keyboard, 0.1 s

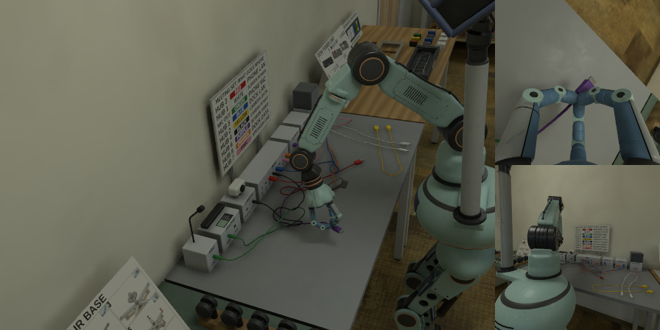R 176 1101 1266, 33 89 -32, -36 -19 -91, 0, tips 0 -8 132, 6 4 129, -7 7 133. Base. Camera 1977, -5 55 83, 100 9 0

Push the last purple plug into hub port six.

> d4 r7 w14 i2 e4 x1 thumb 0 1 -1 index -1 -1 -1
